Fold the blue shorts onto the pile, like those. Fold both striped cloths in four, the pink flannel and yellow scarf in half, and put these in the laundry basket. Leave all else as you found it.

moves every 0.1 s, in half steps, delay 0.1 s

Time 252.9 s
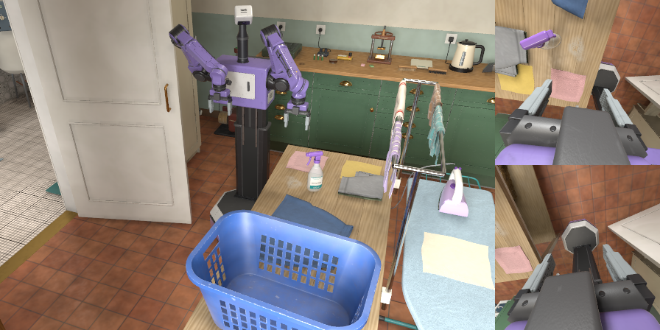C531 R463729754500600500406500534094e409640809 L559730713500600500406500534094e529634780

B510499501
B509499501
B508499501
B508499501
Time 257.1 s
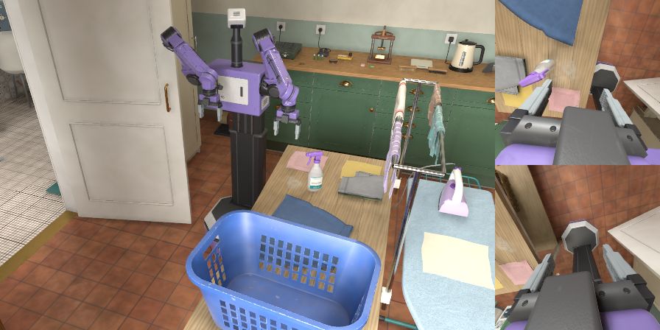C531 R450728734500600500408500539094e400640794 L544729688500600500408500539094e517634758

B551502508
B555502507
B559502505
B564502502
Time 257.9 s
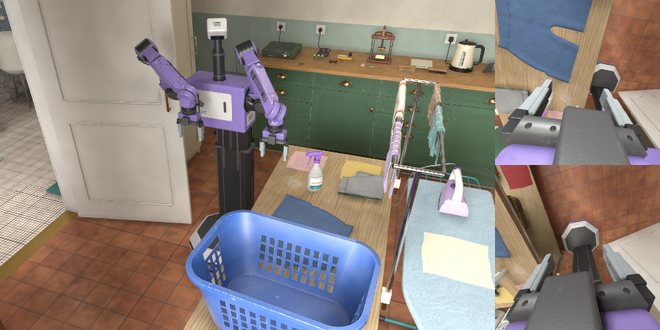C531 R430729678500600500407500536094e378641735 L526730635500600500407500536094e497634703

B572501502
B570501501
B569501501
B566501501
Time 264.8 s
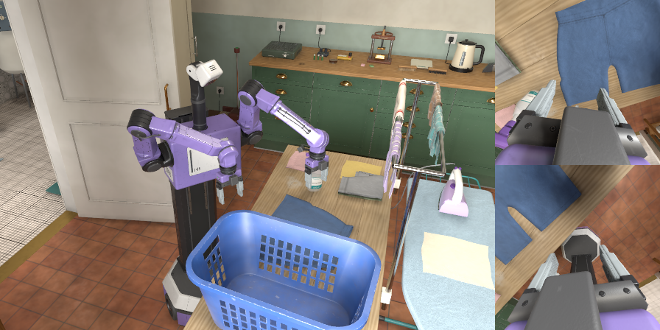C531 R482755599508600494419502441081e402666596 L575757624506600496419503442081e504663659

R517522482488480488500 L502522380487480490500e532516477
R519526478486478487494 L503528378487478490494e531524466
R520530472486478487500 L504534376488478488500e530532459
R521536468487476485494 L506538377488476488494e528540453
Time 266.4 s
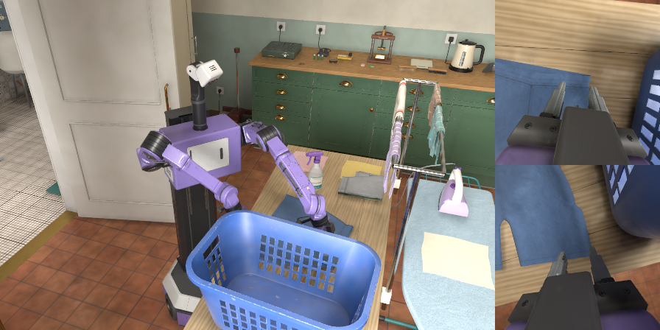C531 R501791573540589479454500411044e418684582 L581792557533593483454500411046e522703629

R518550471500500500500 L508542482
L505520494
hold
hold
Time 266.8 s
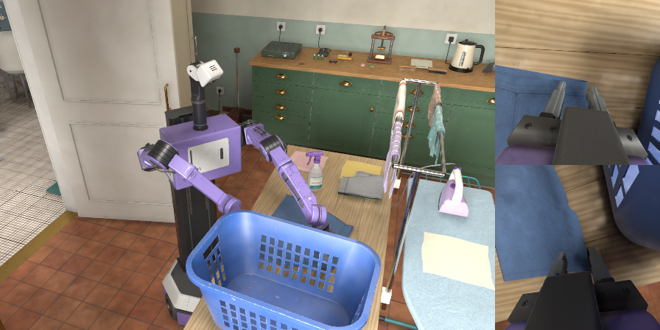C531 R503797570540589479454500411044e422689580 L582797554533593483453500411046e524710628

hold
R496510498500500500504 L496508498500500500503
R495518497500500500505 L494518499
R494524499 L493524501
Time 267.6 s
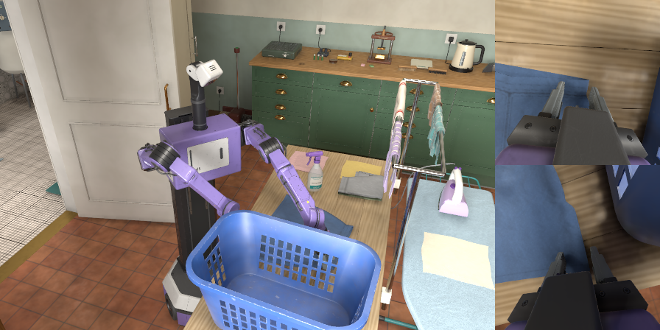C531 R502802569540589479454500411049e423691579 L581802554533593483453500412049e524712627

R500506500 L500508500
hold
hold
R500502500
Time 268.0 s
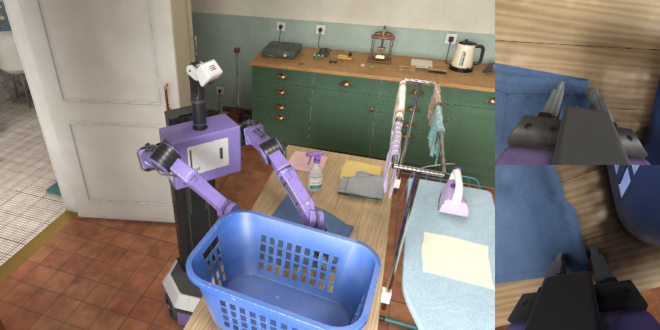C531 R502803569541589479454500411049e424692579 L581803554533593483453500412049e524713627

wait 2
R501502503500500500493 L501502503500498500490
R502502505500500500486 L502502505500498500490
R503502508 L503502508500500500490
R503502508499500502490 L505504509500500500490
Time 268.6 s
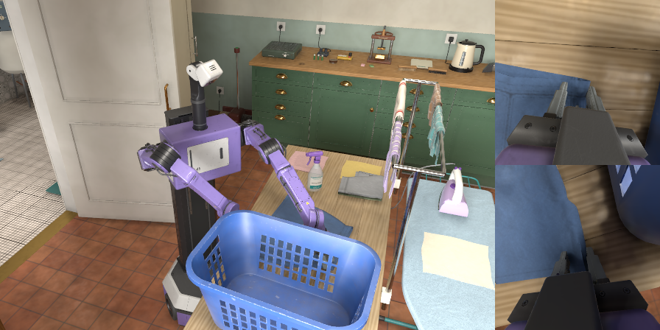C531 R502803570541589479454500411035e424692579 L581803555534593483454500411033e524713627

R505502509499500502490 L505504509499500502492
R506502507500500500494 L505504509499500502490
R506502507500500500500 L506504507
R504502506500500500493 L506504507500500500493
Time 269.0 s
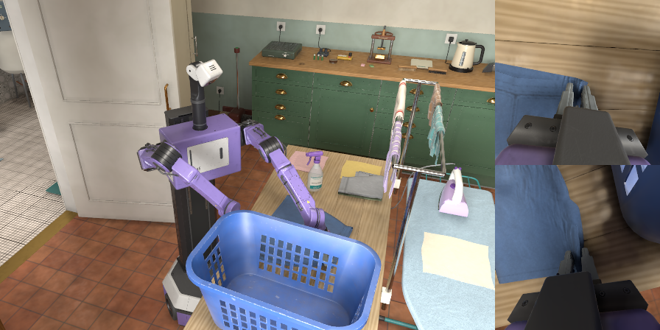C531 R503803572541589479454500411019e425692580 L582803556533593482454500411019e524711628

R505502509 L506504507
R505504509500500500495 L506504507500500500496
R505504509 L505504509
R504504506500500500495 L505504509
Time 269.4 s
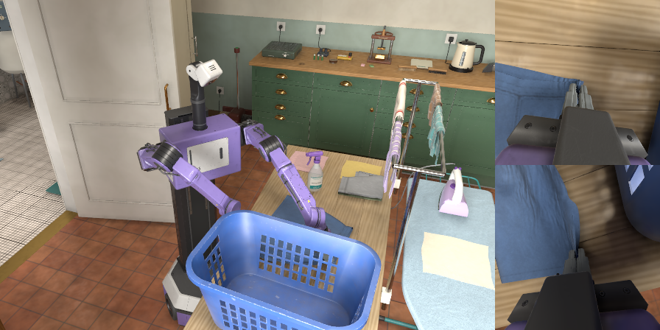C531 R504803573541589479454500411005e426692580 L582803557533593482454499411008e524710628

R505502509 L505506509
R505504509 L506506507
hold
R502504501501500503500 L505504504
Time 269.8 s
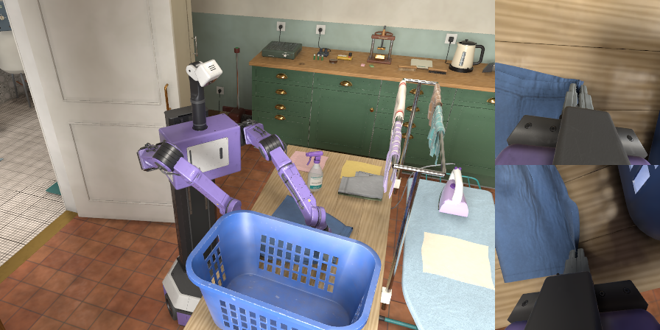C531 R504803574541589479454500411003e427692581 L583803559533593482454499411008e524709628

hold
hold
hold
R501482503e489492499 L502494501
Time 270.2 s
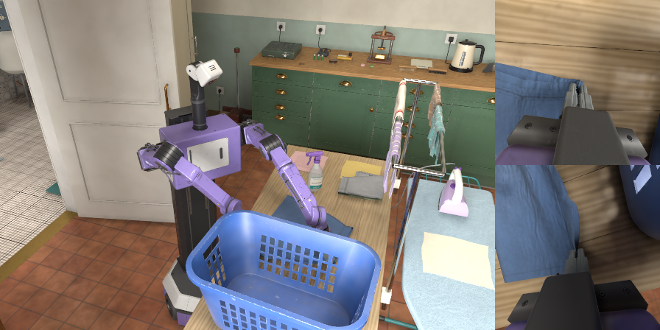C531 R504803574540589479454500411003e427691581 L583803559533593482454499411008e524709628

R504460506e484476506 L503482503500500500500
R505442509 L502472505
R506438511 L503468508497502501500
R508438517 L505466509496502500500
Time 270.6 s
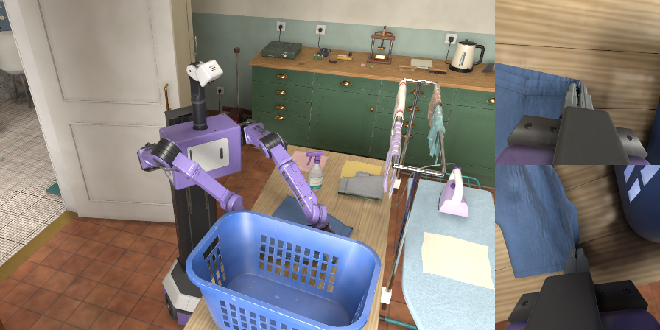C531 R505796575540589479454500411003e425688582 L583800560533593482454499411008e524707629

R511436518 L507466510
R514434526 L509466513
R517434534e484474517 L510466518497500501500
R521434545e492476518 L511466523496502500500
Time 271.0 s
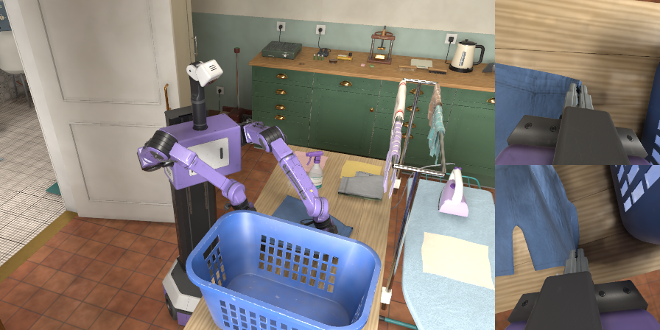C531 R508782580540589479454500411003e421680586 L585793562532592480453497412008e524699632

R525436551e499478522 L513468528
R529440557 L516470532497502501500
R531446561 L518474533497500501500
R534452564 L518476533
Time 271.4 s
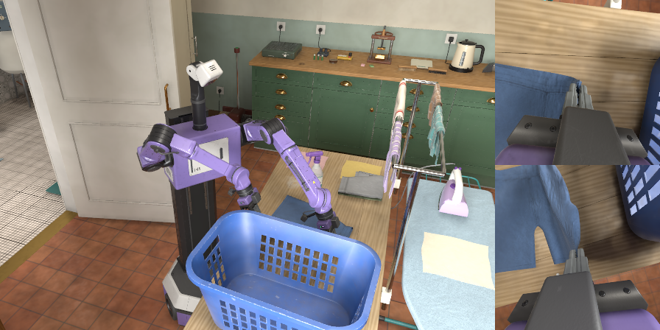C531 R513771590540589479454500411003e422676591 L588787568532592477452495412008e526692636

R537458568 L519478535497502501500
R537466568e527490532 L518482537497502501500
R535474567e530494531 L519486535496502500500
R532482563e530496531 L517490534
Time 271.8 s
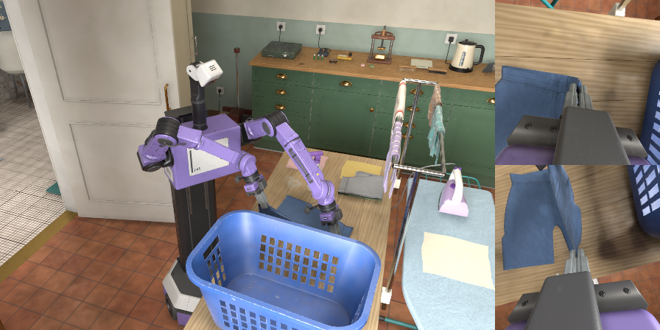C531 R520764603540589479454500411003e427673598 L591784574531592475451493413008e528686641

R531488563e531496534 L518494533
R530490560e531500532 L516496532498500499500
R529492557 L517496530
R528494555 L515496529497502501500
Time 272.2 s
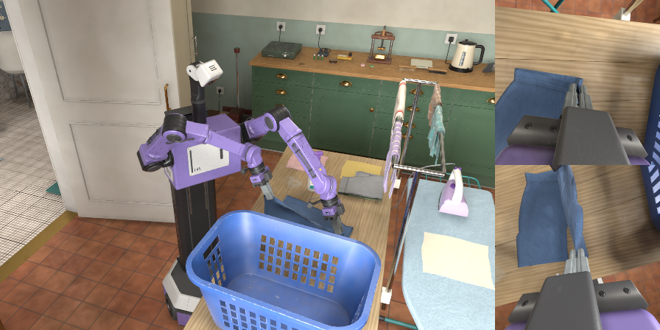C531 R525762614540589479454500411003e433673604 L594783580531591473451491413008e531683644

R525496551 L514498526
R517498534 L510498518
hold
hold
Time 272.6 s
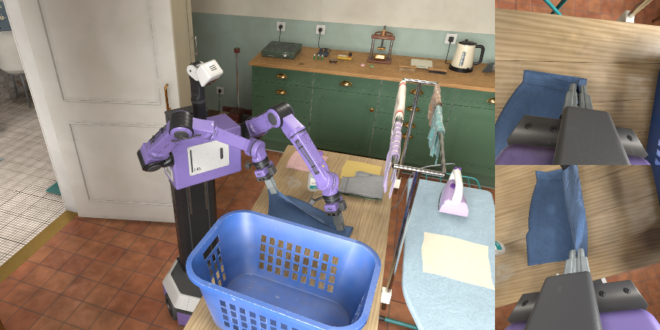C531 R529762621540589479454500411003e437673609 L596782584530591472450490414008e533681647

hold
hold
hold
hold
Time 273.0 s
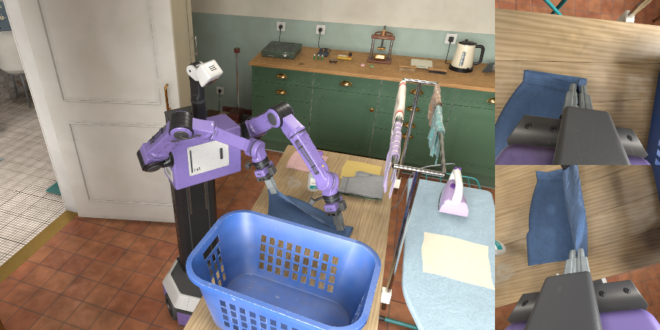C531 R529762621540589479454500411003e437673609 L596782584531591472450491414008e533681647

hold
hold
R498498499 L497500497 B500500501
R498498499 L495500496 B500500503
R497500497 L496500494 B500500505
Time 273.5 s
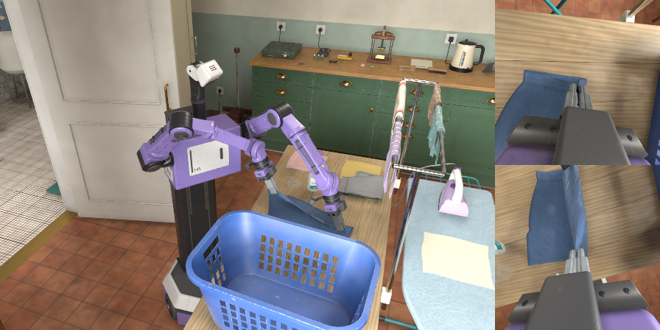C531 R529762621540589479454500411003e437673608 L596782584531591472450491414008e533681647

R495500496500502500500 L494500493498502499500 B500500508
R494500493 L493500490 B500500510
R494500493500504500500 L491500485500502500500 B500500512
R492500490500504500500 L488498479500504500500 B500500513
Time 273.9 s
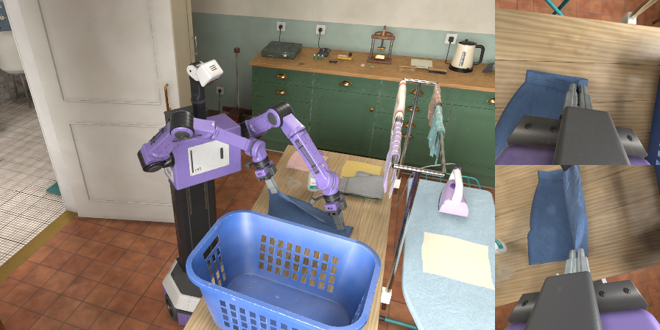C531 R530762622540589480455500411003e438673608 L597782586531591472451490413008e533681649

R489500486500504500500 L484500473500506500500 B500500515
R487498481500506500500 L481498469500506500500 B500500517
R487498481500506500500 L479500464500506500500 B500500518
R486498478500508500500 L475500460500506500500 B500500519
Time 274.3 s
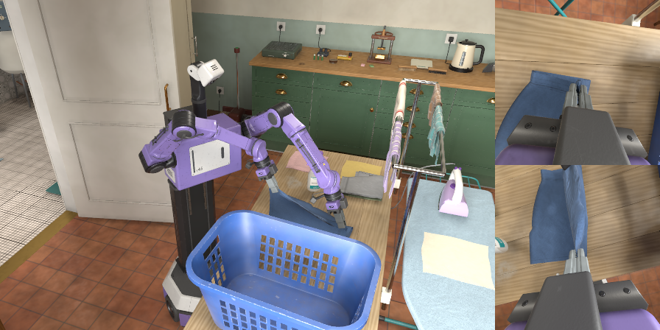C531 R531762624541589480456500410003e440672608 L599782588532591473453490412008e534683652

R483500475500508500500e487494490 L472500456500508500500 B500500521
R481500474500508500500e485494489 L471500454500510500500 B500500522
R479500473500508500500e484494491 L470498451498510499500 B500500523
R478500470500510500500e484492492 L469500448498510499500 B500500523
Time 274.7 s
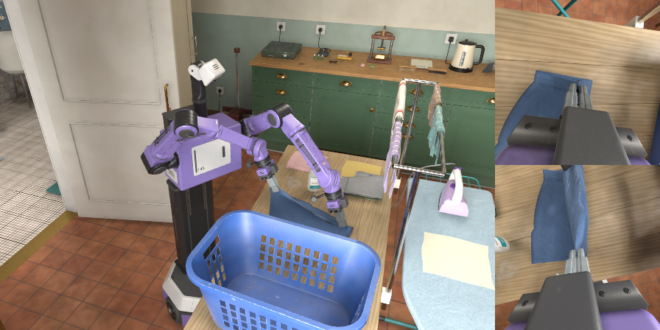C531 R531762625541589481458500409003e442671606 L600782590532591473453491412008e533685654

R479500468500510500500 L466498445500510500500 B500500524
R477498468500510500500 L465500442500510500500 B500500524
R478498466500510500500 L464500439500510500500 B500500524
R477500465499512502500 L466500440500510500500 B500500524
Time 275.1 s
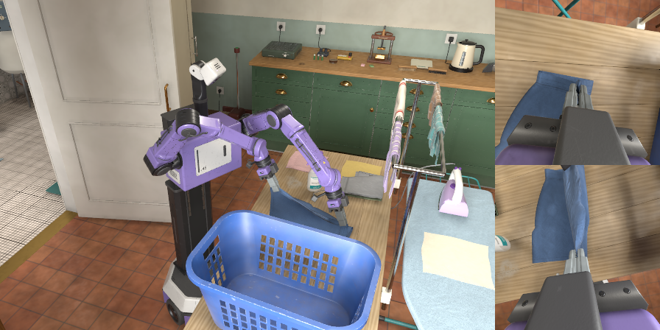C531 R532762625541589481458500409003e444669605 L600782591532591473454490412008e533688657

R478500466499512502500 L466498440500510500500 B500500523
R477500468500510500500 L466500440498512499500 B500500523
R477500468500510500500e481492489 L464500439498512499500 B500500522
R477498468500510500500e481494489 L465500442500510500500 B500500522
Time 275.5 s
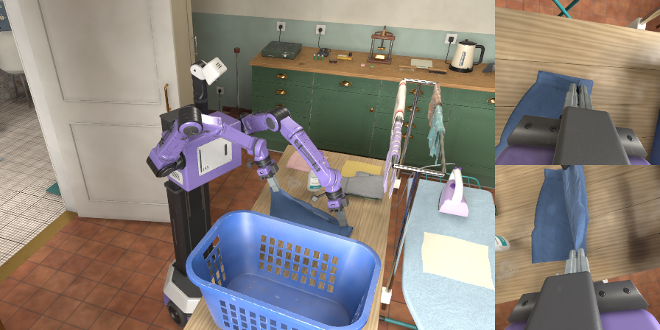C531 R532762625541589481458500409003e446667605 L600782591532591474454490412008e532691659

R479498468500510500500e482494492 L466500445500510500500 B500500520
R479500468500510500500e481492493 L468500446500510500500 B500500519
R480500471500510500500e483492494 L469500448498510499500 B500500518
R481500474499510502500e485494495 L472498452498510499500 B500500516
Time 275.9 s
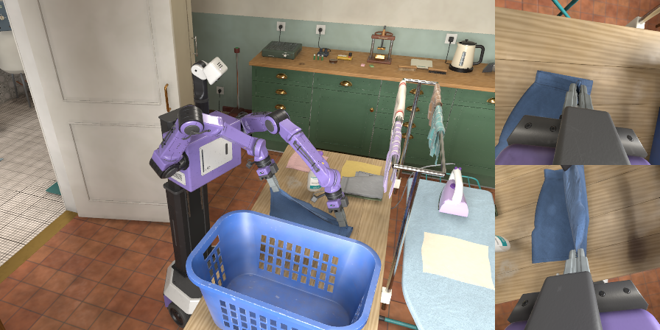C531 R531762625541589481457500409003e447665603 L600782590532591473454490412008e531696661

R483498475499508502500e485494495 L474500455500508500500 B500500514
R485498475500508500500e485494493 L475498458500508500500 B500500513
R486500478500506500500 L476500460500506500500 B500500511
R487500481500506500500 L480500467500506500500 B500500509
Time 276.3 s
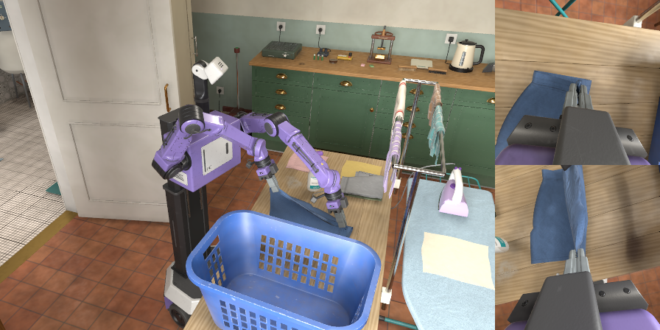C531 R531762624541589480456500410003e448664602 L599782588532591473453490413008e531700662

R488500483 L482500472500506500500 B500500506
R491500487500504500500 L485500475 B500500504
R492500490500504500500 L487500481 B500500502
R494498493 L491498485500502500500
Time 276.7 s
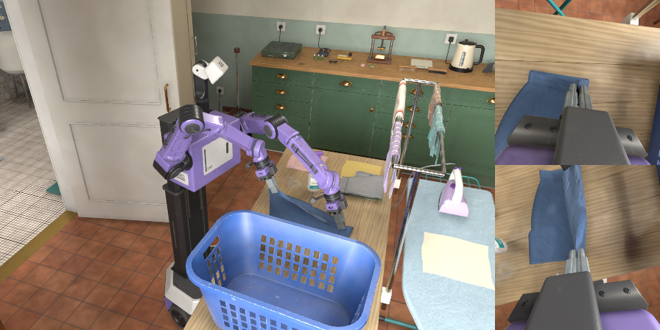C531 R530762622540589480455500411003e447664602 L597782586531591473451490413008e530703661

R495498496500502500500 L493500490
R497500497 L494500493498502499500
R497500497 L496500494
hold
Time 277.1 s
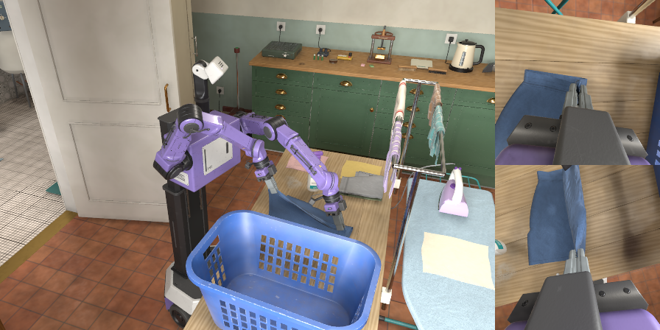C531 R529762621540589479454500411003e446663601 L596782584531591472451490414008e530703661

hold
hold
hold
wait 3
Re504508482
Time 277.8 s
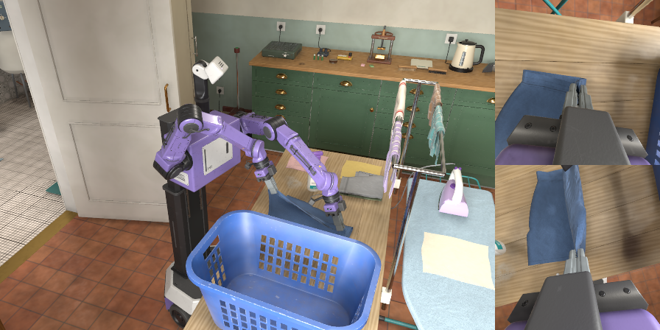C531 R529762621540589479454500411003e446663601 L596782584531591472450490414008e530703661

Re509524451
Re515542423
Re518554414
Re520564414
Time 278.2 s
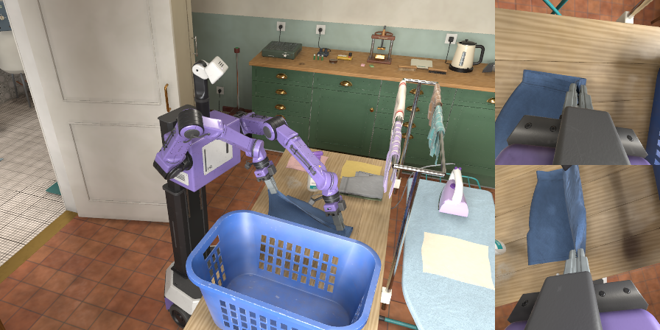C531 R529762621540589479454500411003e448667594 L596782584531591471450490414008e530703661

R500500500e519570421
Re520576428
Re519582434
Re520586441
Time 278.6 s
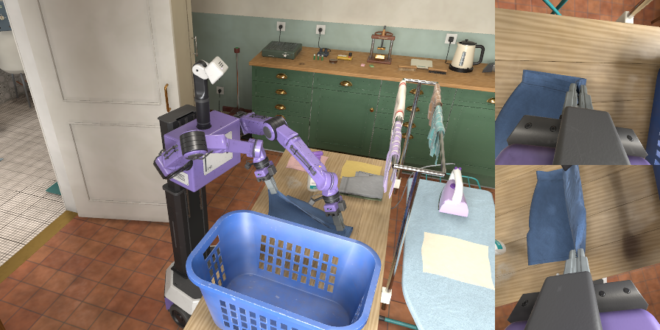C531 R529762621540589479454500411003e452684576 L596782584531591472450490414008e530703661

Re520590447
Re520592456
R502502505e521586470 L501500503
R510506522e530556496 L506500511497502501500
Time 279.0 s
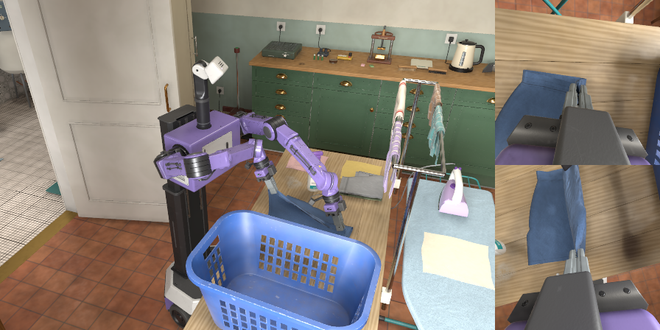C531 R529762621540589480454500411003e456700567 L596782584531591472450490414008e530703661

R520512538501500498500e539526520 L510502520497502503500
R527516552e544506533 L513502528496504505500
R528522559e546506539 L517504530495504506500
R529526562503498499500e547510541 L517506530493504506500
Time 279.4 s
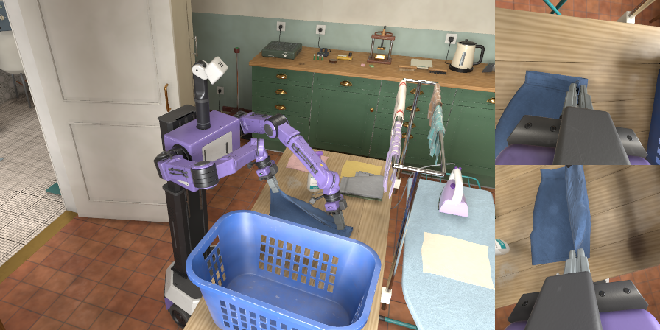C531 R533764628540589480454501411003e464704572 L598783587529591469449487415008e532700664

R531530563e549514547 L516510532492504507500
R533534566503498497500e548518549 L517512534492506507500
R535540571e550524554 L520516538492506507500
R537546572503498497500e548530558 L521522540490504508500
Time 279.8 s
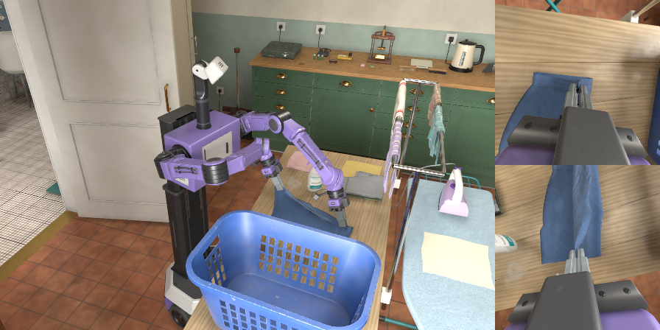C531 R539770640541589481455502411003e473707582 L601785593523590464447481417007e538698670

R536552570e545536556 L520526538490504508500
R532556563503498497500e539542553 L518530533490506508500
R527562556503498497500e532546546 L515532529490506508500
R523566546505498498500e525556536 L512534526490504508500
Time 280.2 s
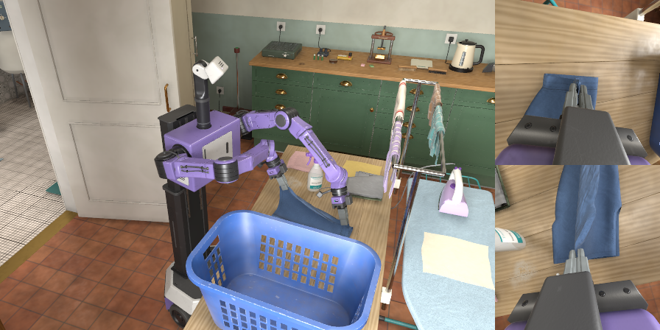C531 R545780652542589483455504411003e481714592 L605790600517589457446472421007e546700678

R518568537505498498500e520558529 L509532519491504509500
R512566527e512546521 L507532514492504507500
R507562519503498497500e510542518 L505532509492504507500
R506560511 L504530506490504507500
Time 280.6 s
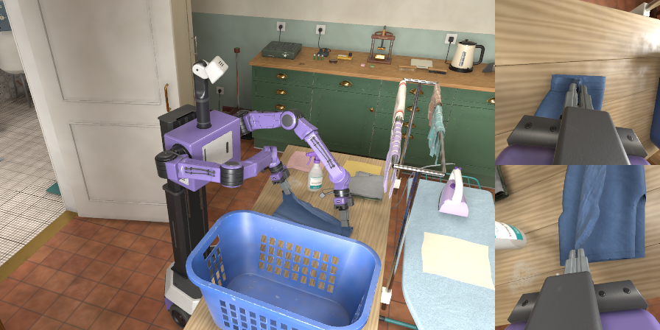C531 R548791658543589485456506411003e484722596 L606795603512587452445466424007e551703682

R503552508503496499500 L503524503493504506500
R500534504 L502516501
hold
hold
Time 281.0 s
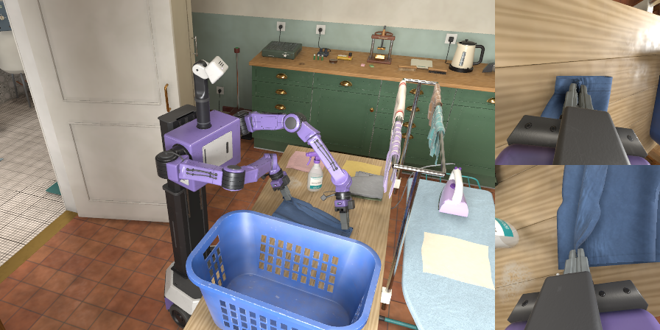C531 R550800660544589486457507410003e484727598 L607800605507585448445460426007e554709685

hold
hold
R503500503503500499510 L501500503500500500505
R504500506505498498518 L502500505500500500514
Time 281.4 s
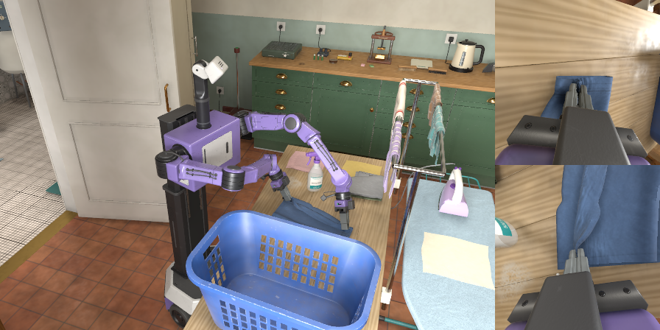C531 R549800660544589487457508410004e484727598 L607800604507585448445460427009e554709685

R507498510506496496500 L505498509
R508498510506496496516 L508498512500500500516
R509496515508496497500 L510496518
R510494518509496495514 L510494520500500500515
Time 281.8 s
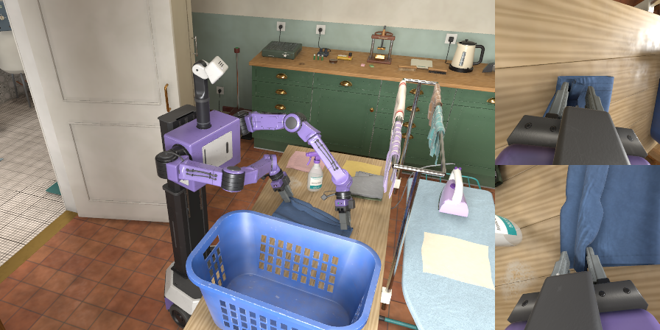C531 R551800662546588491459512409037e484728598 L608800606507585448445460427037e555708686

R510492520511494494500e498514495 L511490523
R510490522511492494505 L511488525501498498505
R507486523512492492500 L512484527503498497500
R505480522512494492504 L512480527505498498503
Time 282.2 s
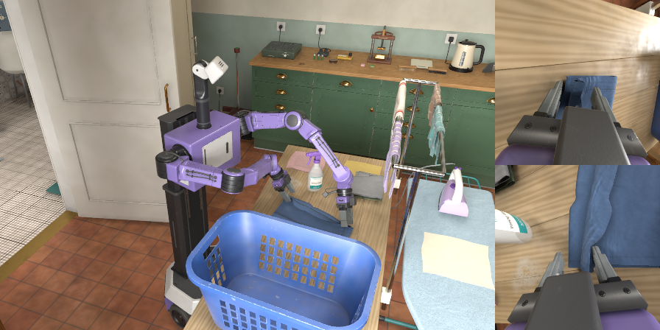C531 R553799666549587499463519409056e484730596 L610798611508585449445461426057e555706689

R504478520511494494500 L510478527505498498500
R504480515509494495500 L508480521505498498500
R503486508506496496500 L505486513
hold
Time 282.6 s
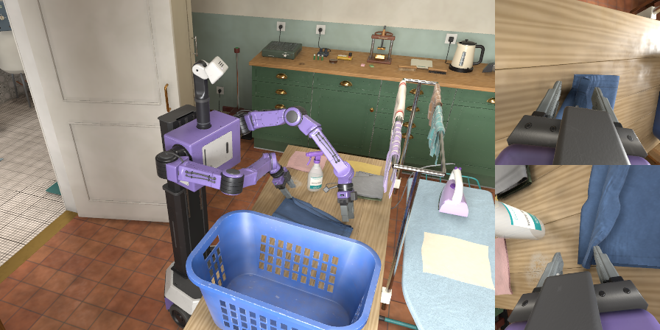C531 R553795669552585506467526409060e483730595 L612795615510587451445464425060e555702691

hold
hold
R484486491498502504500 L488492497505490503500
R470470479496502505500e491478476 L478484494509478504500
